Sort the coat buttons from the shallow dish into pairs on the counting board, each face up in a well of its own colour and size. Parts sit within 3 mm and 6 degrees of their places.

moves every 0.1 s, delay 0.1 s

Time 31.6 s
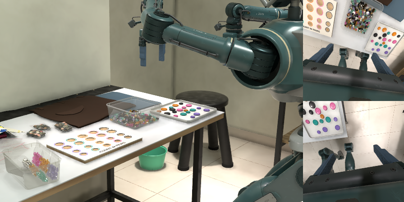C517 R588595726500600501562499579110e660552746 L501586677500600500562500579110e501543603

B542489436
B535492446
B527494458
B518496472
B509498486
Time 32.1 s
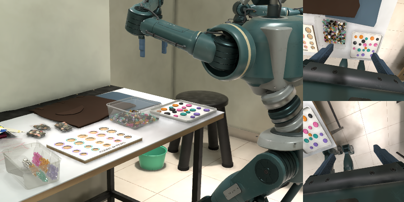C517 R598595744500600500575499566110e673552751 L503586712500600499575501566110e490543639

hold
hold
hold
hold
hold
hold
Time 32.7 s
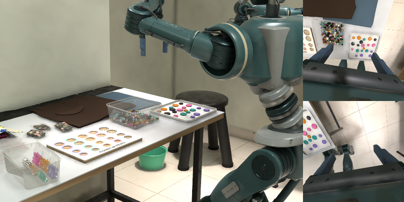C517 R598595745500600501575499566110e673552751 L504586712500600500575500566110e489543640

R501500501 L505506499500500500460
R502500501 L511513497500500500460
R503500502500501500500 L518522495500499500460
R504500502 L524529493500498500460
R504500503500501500500 L529536492500498500460
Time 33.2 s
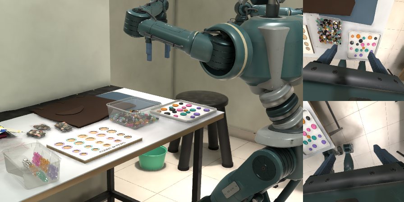C517 R600595745500600501576499565110e674553750 L512597710500600500574500567075e488546640

R505500503500501500500 L532539491500497500460
R505500503500501500500 L533540491500497499464e500513505
R505500503500501500500 L534539491500497499500
R505500503500501500500 L534539490500497500500
R505500503500501500500 L533540490500497500500
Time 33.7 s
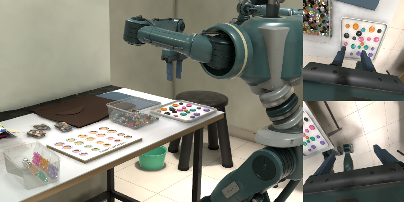C517 R602595747500600500577500564110e677554749 L528616706500600500571500571035e488554643

R504500502500501500500 L533540491500497500500
R504500502 L533540491500497500500
R505500503500501500500 L531537492500497500500
R505500503 L527532493500497499500
R503500502500501500500 L520524494e507512509
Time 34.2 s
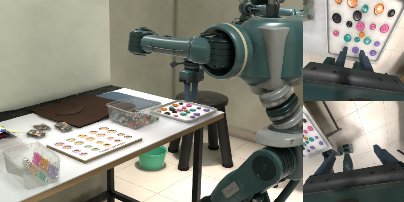C517 R605595748500600500578500563110e679554748 L545636701500600500567500575035e492565650

R502500501 L513516496500499500500e505505507
L507509498
hold
hold
hold
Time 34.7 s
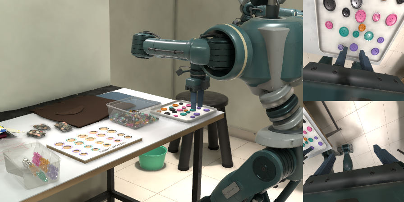C517 R605595749500600500578500562110e680555748 L549640700500600500566500575035e494567653

L500509501
L500518501
L500519501
L501513501
L501507500
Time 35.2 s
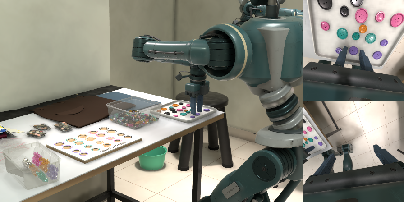C517 R605595749500600500578500562110e680555748 L549647701500600500566500575035e495571653

hold
hold
L499500500500500500496
hold
L500500500500500500496
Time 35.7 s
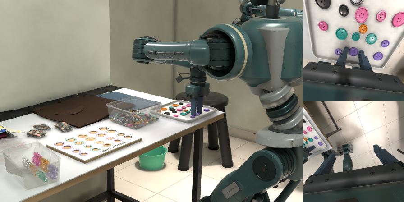C517 R605595749500600500578500562110e680555748 L549647701500600500566500575028e495571653

hold
L500499500500500500496
hold
L500500500501500500496
hold
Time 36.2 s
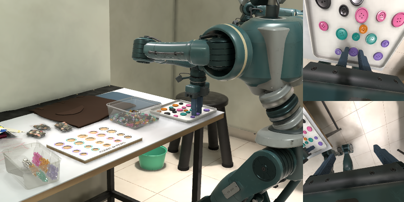C517 R605595749500600500578500562110e680555748 L549647701500600500566500575027e495571653

L500500500500500500505
L500500500
hold
L500499500
L500492500
L498484498500499500500
L491478489500498500500
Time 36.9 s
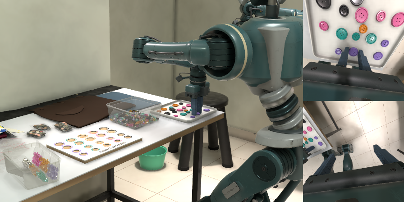C517 R605595749500600500578500562110e680555748 L549645701500600500566500575027e494569652

L483477478500497500500
L474483467500496500500e477485464
L469492460499495500500e476488456
L466497457499494500500
L466500457499494500500
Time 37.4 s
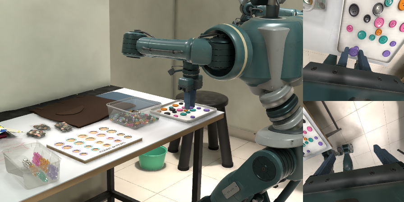C517 R605595749500600500578500562110e680555748 L535637683500600500559500580027e483563632

L466501457500495500500
L466500457500495500500
L466500457500495500500
L466501457499495500500e501497434
L466501457499495500500e507497435
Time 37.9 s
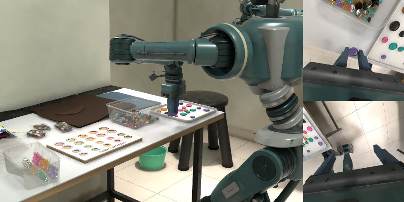C517 R605595749500600500578500562110e680555748 L519637662500600501553499585027e478563598

L465500457499494500500
L465500458500494501500
L464500459500495501500
L461500462500495500500
L457500466499494500500
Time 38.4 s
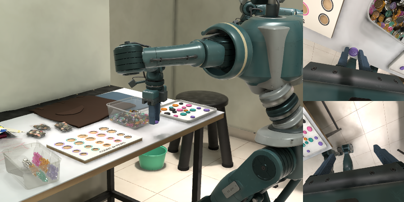C517 R605595749500600500578500562110e680554748 L500637640500600501544499590027e489564565

L453501472499494500500
L449501478500495500500
L447500482500495501500
L447500484500495501500
L447500485500495501500
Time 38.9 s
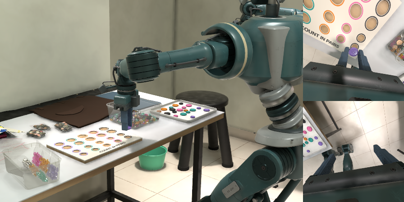C517 R605595749500600500578500562110e680554748 L474637627500600500535500594027e495564557

L447500486500495500500
L447500486500494500500
L447500485500494501500
L447500485500495501500
L447500485500495501500
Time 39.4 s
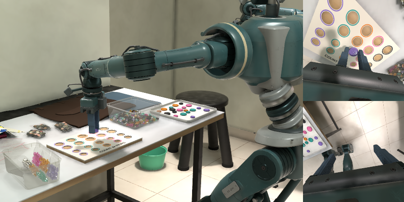C517 R605595749500600500578500562110e680554748 L446637618501600500525499597027e491564563

Re500500499 L450502486499494501500e485496524
L456504488499494501500
L466502492500496501500
L478504494500497500500
L488502497
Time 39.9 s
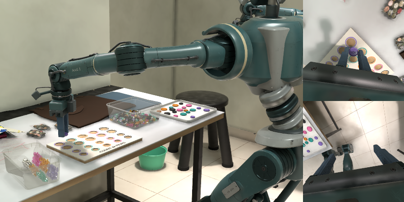C517 R605595749500600500578500562110e680554748 L424639612501600500517500599027e484563574

hold
L500500500
hold
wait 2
L501505499
L502510497
